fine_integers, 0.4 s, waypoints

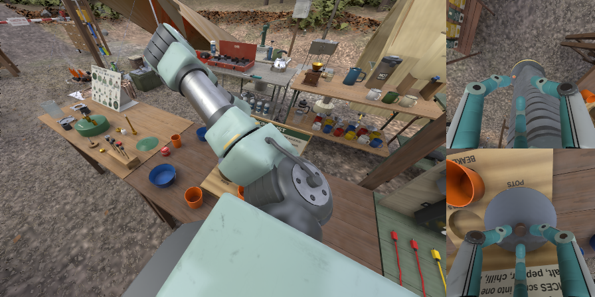R 264 -509 146, 0 0 -100, 78 -63 0, 36, tips 0 -26 147, 23 13 146, -22 13 146. L 353 330 383, 0 0 -100, 86 -50 0, 40, tips 0 28 147, 24 -14 147, -24 -14 147. Base. Head -59 45. Camera 67 -70 672, 36 -61 -71, -86 -51 0
26396,-50895,14564,-28319,-13564,2,3571,0,-2577,14656,2294,1303,14631,-2207,1262,14619,35299,32975,38340,-27209,-15654,26,3986,0,2794,14672,2425,-1384,14654,-2428,-1379,14665,0,0,0,-10301,7868

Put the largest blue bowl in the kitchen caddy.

27386,-48835,24129,-25296,-18620,20,5370,0,-3513,14655,3002,1711,14630,-3043,1781,14619,35293,32982,38342,-27223,-15661,28,4039,0,2748,14667,2426,-1434,14713,-2446,-1401,14712,14,3,-1,-10293,7867
